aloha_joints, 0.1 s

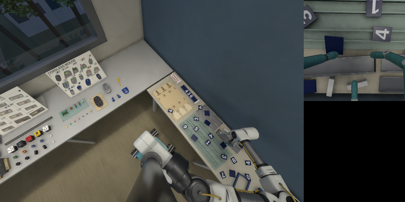R joints 86 61 -116 107 78 -62 -2, 515 -358 43, 1 0 -100, 63 78 1, 82, tips 0 -48 199, 41 24 199, -41 24 199. Torso joints 453. Base. Camera 20 28 1144, 26 26 -93, 69 -72 -1
[1.506, 1.068, -2.020, 1.863, 1.367, -1.090, -0.032, 0.47, 0.000, -0.048, 0.199, 0.041, 0.024, 0.199, -0.041, 0.024, 0.199, 0.453, 0.000, 0.000, 0.000]

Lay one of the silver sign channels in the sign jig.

[1.501, 1.073, -2.017, 1.857, 1.360, -1.090, 0.038, 0.47, 0.000, -0.048, 0.199, 0.041, 0.024, 0.199, -0.041, 0.024, 0.199, 0.453, 0.000, 0.000, 0.000]
